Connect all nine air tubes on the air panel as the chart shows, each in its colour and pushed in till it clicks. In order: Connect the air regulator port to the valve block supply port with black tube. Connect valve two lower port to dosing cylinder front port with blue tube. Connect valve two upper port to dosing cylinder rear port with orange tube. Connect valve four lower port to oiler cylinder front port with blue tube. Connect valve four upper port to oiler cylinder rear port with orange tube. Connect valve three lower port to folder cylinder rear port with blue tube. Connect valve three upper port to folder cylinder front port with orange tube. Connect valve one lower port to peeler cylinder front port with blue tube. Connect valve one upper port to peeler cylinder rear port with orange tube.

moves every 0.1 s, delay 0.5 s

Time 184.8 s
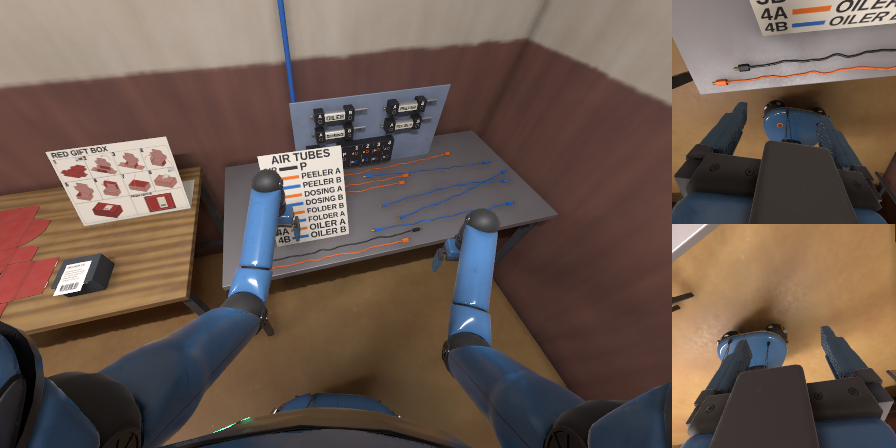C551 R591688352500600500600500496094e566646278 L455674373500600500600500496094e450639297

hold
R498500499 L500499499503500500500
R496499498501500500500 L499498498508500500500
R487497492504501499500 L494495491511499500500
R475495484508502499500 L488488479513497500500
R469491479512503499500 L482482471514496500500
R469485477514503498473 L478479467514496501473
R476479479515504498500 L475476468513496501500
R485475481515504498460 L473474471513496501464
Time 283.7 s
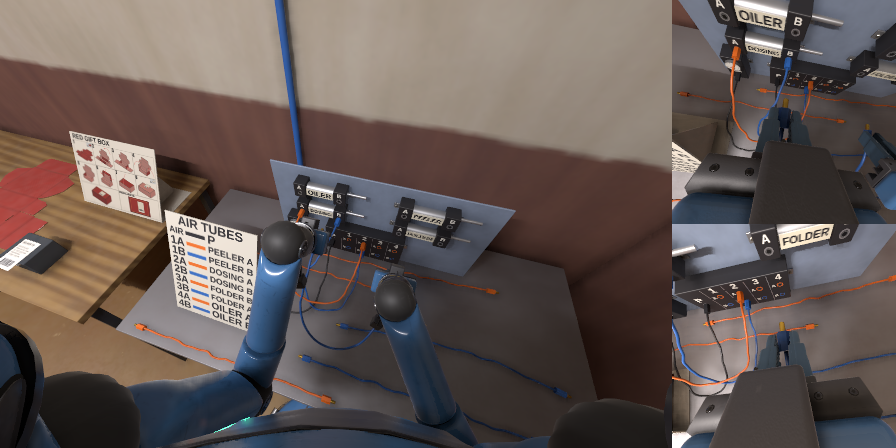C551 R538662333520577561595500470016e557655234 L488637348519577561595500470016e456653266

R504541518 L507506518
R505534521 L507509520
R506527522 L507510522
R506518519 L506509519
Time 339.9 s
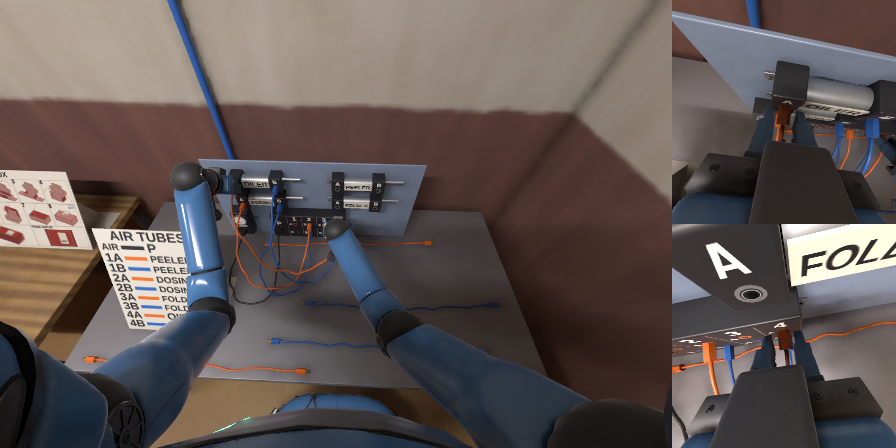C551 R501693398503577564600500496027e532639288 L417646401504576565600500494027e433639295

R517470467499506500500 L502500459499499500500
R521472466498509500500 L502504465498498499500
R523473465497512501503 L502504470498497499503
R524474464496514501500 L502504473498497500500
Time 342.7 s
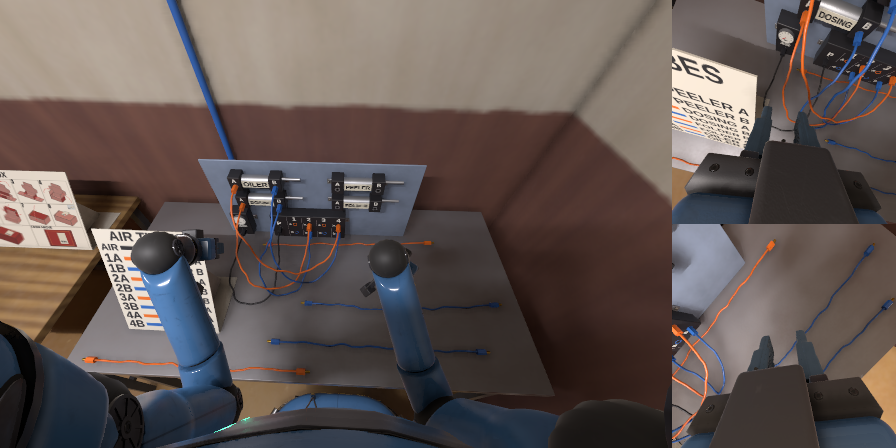C551 R544662338533586539576500435032e549655253 L418647345495582557600500509032e441655258

B500463501
B500466500
B500478500
hold
hold
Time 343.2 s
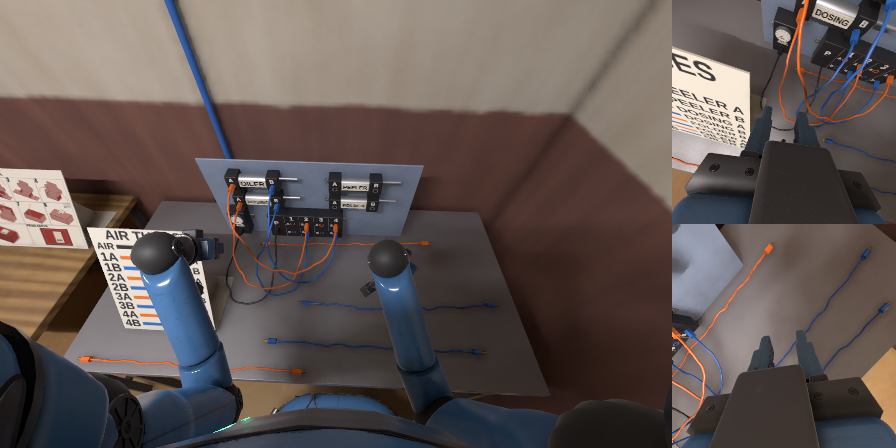C551 R545661338534586539576499435032e551655253 L418647345496582557600499509032e443655258

hold
hold
hold
hold
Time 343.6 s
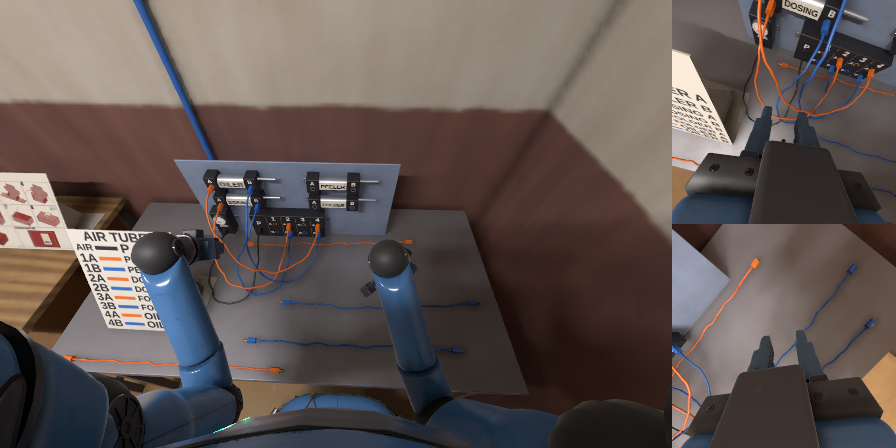C551 R543662338532586539576501435032e544655253 L416646345494582557600501509032e436655258

hold
hold
hold
hold
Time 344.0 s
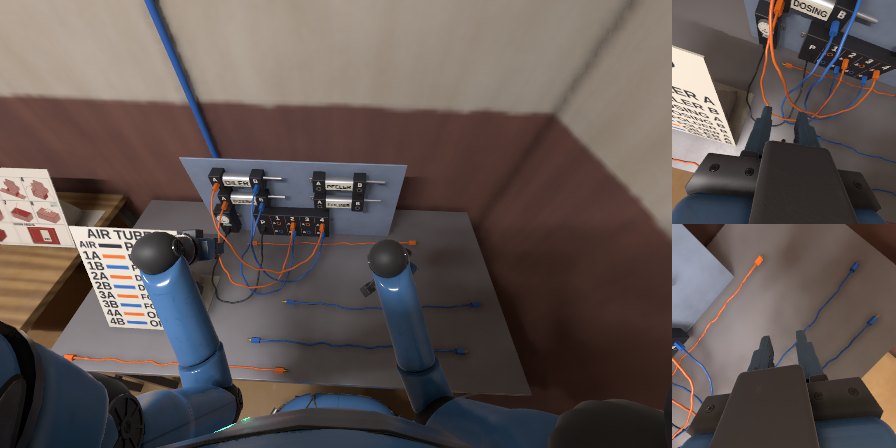C551 R545661338534586539576499435032e551655253 L418647345496582557600499509032e443655258

R513501500500505500500
R528503500500510501500
R537505499500514501500
R542507499500518501500
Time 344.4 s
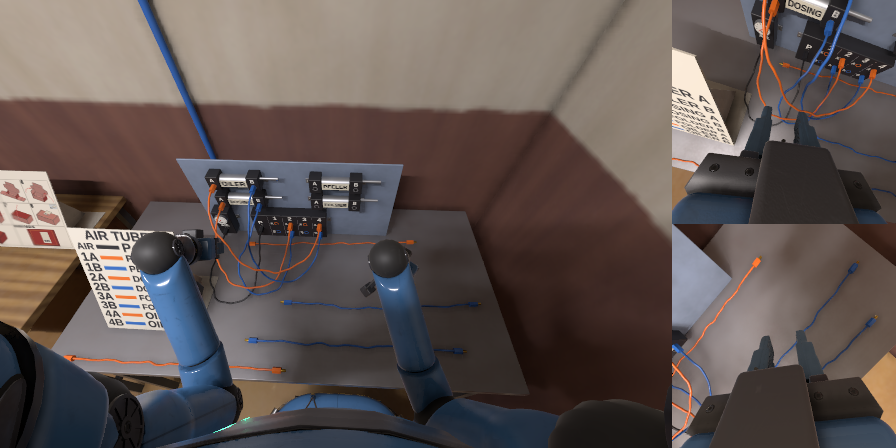C551 R544662338533586539576500435032e548655253 L417646345495582557600500509032e440655258

R543508499500519500500
R544510500499518500500
R545512500499518501500
R546515499500519501500
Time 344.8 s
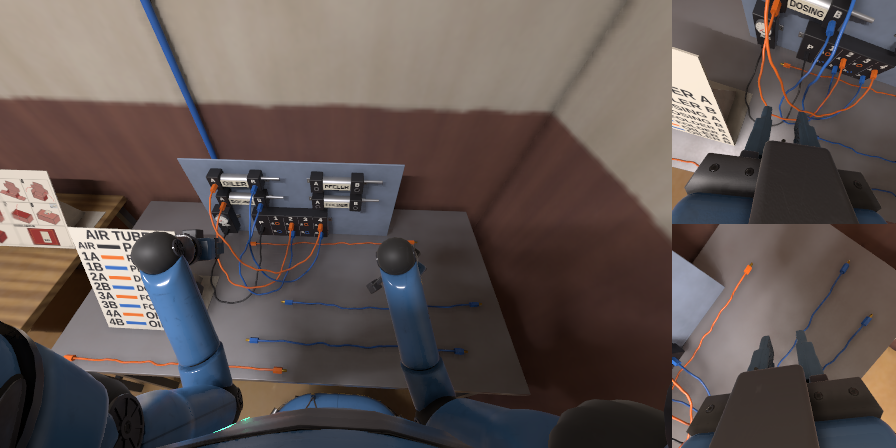C551 R550662338536586536571500429032e550655253 L418647345495582557600500509032e441655258

R546518499500518500500
R546520499500518500500
R545525499500518500500
R543530499500518500500
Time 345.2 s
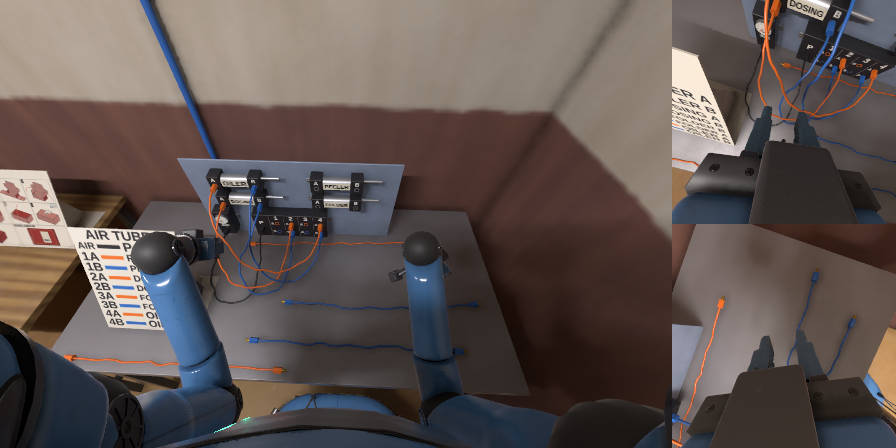C551 R569666338543587524549500413032e552654255 L418647345495582557600500509032e441655258

R540534500500517500500
R535538500500516500500
R529541499500515500500
R524542499500512500500
